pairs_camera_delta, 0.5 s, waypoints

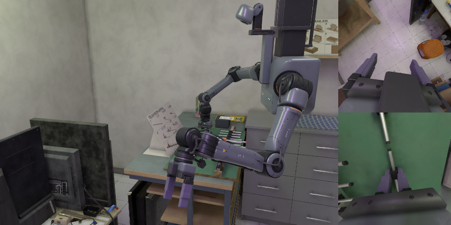R 261 174 1980, 2 96 28, -95 -7 32, 20. L 20 286 896, -22 97 -14, -46 3 89, 94. Base. Camera 769, -2 -96 -28

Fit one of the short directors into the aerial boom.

R: position x=+1 y=-24 z=-7 rotation rx=+0.0 ry=+0.5 rz=+0.1 grip=-20 | L: position x=+0 y=+0 z=+0
